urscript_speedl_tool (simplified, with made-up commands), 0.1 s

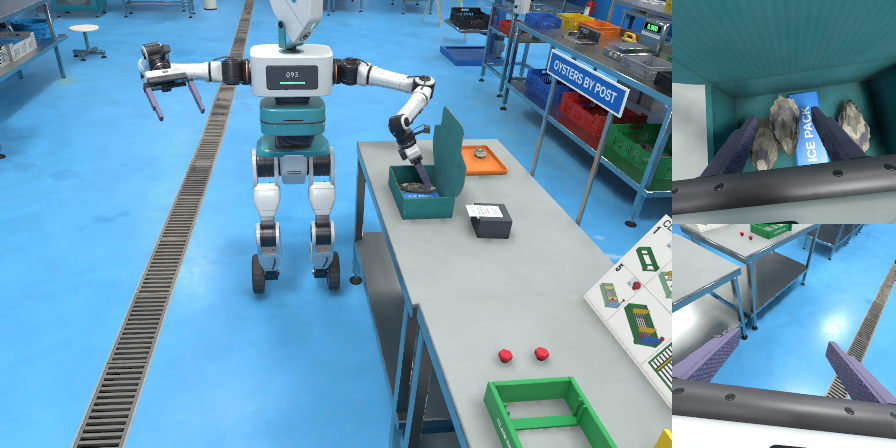R -493 594 1650, 46 58 -67, -82 0 -57, 128. L 363 900 1809, 47 88 4, 10 0 -99, 79. Base. Camera 972, 1 52 85, 100 -2 0

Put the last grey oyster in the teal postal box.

right: speedl(in_tool([0.000, 0.000, 0.000, 0.00, 0.00, 0.00]), a=5)
right: rq_move(0)
left: speedl(in_tool([0.093, -0.133, -0.178, 0.11, -0.06, -0.13]), a=5)
left: rq_move(121)
set_base([0.000, 0.000, 0.00])
